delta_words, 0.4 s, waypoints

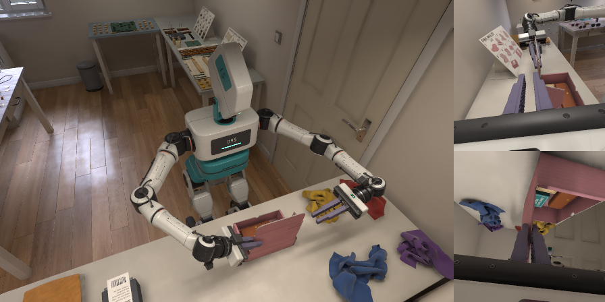R 137 894 432, 74 56 36, -44 -1 90, 7. L 352 798 483, -89 27 -36, -38 -1 93, 16. Base. Camera 1054, 1 69 72, 100 -2 0

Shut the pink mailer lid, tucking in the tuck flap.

R left 4 down 3 away 2 ccw 5 tipright 1 close 7 L left 43 up 5 near 12 tipaway 6 ccw 5 tipright 15 B500500500
